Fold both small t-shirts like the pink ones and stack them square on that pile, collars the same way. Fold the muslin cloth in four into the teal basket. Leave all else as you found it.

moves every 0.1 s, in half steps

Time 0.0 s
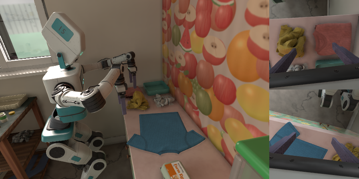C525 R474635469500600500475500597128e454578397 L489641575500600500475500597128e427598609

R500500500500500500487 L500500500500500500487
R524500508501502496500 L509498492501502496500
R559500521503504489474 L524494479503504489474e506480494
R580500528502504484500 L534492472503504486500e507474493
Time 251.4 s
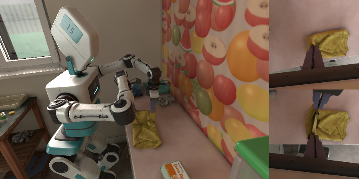C525 R493640462520597510500510401004e486584381 L521640462494599511500511401004e491571522

R500500525500492500500 L499500534501492501500e495490532 B500500478
R500500525500492500500 L499500534501492501500 B500500477
R501500527500492500500 L499500534500490500500 B500500477
R501500527500492500500 L499498537500490500500 B500500476
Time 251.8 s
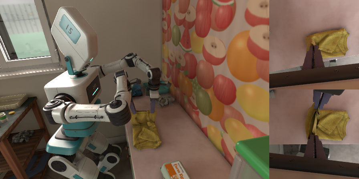C525 R493640461520598510499510400004e481584380 L521640461494599511500511401004e495570523

R501500530501492499500 L501498538500492500500 B500500476
R501500530501490499500 L501500538500492500500 B500500476
R499500531500490500500 L499500540501490501500 B500500477
R498500530500490500500 L499500540501490501500 B500500477
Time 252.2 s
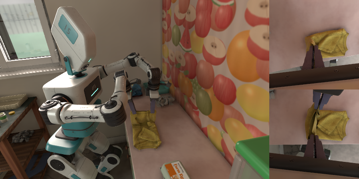C525 R493640461520597510499510401004e477584380 L521640461494599511499511401004e499570524

R499500528500492500500 L501500538500492500500e495492535 B500500477
R499500528500492500500 L499500537501492499500 B500500478
R501500527500490500500 L499500537500492500500 B500500479
R501500527500490500500 L499500537500492500500 B500500479
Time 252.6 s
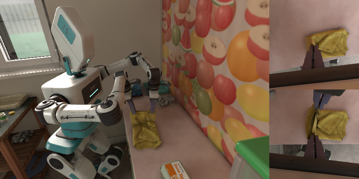C525 R493640461520597509499510400004e473584380 L521640461495599511499511401004e502569526

R501500527500492500500 L501500535501490501500 B500500480
R500500525501492499500 L501500533501492501500 B500500481
R500500525501492499500 L501500533500492500500 B500500482
R501500524501494501500 L499500531500492500500 B500500484
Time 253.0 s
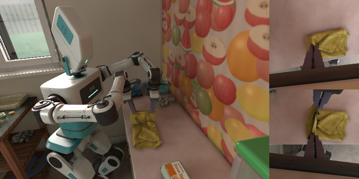C525 R493640461521597510500510401004e469584381 L521640462494599511500511401004e505570527

R501500524501494501500 L499500528500494500500 B500500485
R500500523500494500500 L501500527500494500500 B500500487
R498500518500494500500 L500500525501494499500e494494523 B500500488
R500500517500494500500 L500500523503494500500e494494520 B500500490
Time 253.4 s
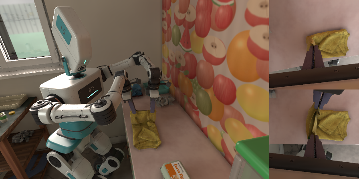C525 R493640462520597510500510401004e467584382 L521640463495599511500511401004e507569528

R500500514500496500500 L500500520501496501500e495498518 B500500491
R501500513500496500500 L500500517500496500500 B500500493
R501500510500496500500 L500500514500496500500 B500500495
R500498508 L500500511 B500500497
